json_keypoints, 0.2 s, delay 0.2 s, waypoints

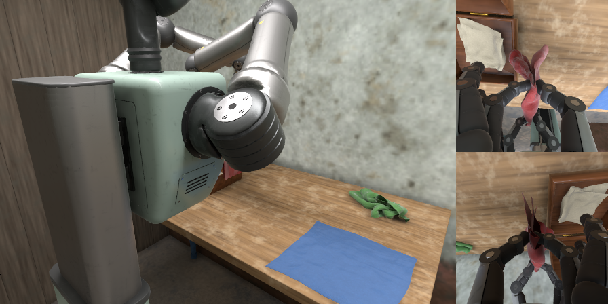R 447 146 205, 32 -1 -95, 1 100 0, 0, tips 0 -11 144, 23 78 145, 0 6 144, -23 77 145. L 545 151 210, -11 1 -99, 0 -100 -1, 0, tips 0 11 143, 23 -77 146, 0 -7 144, -23 -84 143. Base. Camera -295 -514 520, 72 62 -32, 65 -76 -2
{"right": {"points": [408.9, 147.0, 318.3, 447.1, 136.2, 204.7, 447.3, 156.2, 204.6], "thumb": [0.0, -11.3, 144.2], "index": [23.0, 77.6, 145.1], "middle": [0.0, 5.8, 143.9], "ring": [-23.0, 77.3, 145.2]}, "left": {"points": [557.7, 150.0, 328.8, 544.9, 140.5, 209.4, 545.0, 160.9, 209.6], "thumb": [0.0, 11.4, 143.2], "index": [23.0, -77.4, 145.5], "middle": [0.0, -6.7, 143.5], "ring": [-23.0, -83.8, 143.2]}, "base": [0.0, 0.0, 0.000]}

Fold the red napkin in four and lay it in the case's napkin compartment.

{"right": {"points": [409.7, 147.3, 318.5, 447.1, 136.7, 204.6, 447.2, 156.7, 204.5], "thumb": [0.0, -3.9, 140.6], "index": [23.0, 78.0, 145.6], "middle": [0.0, -2.6, 140.3], "ring": [-23.0, 77.2, 145.5]}, "left": {"points": [558.5, 150.4, 328.9, 544.7, 140.3, 209.8, 544.8, 160.3, 209.7], "thumb": [0.0, -5.0, 135.0], "index": [23.0, -77.3, 145.6], "middle": [0.0, 16.5, 130.4], "ring": [-23.0, -89.3, 139.7]}, "base": [0.5, 59.0, -0.002]}
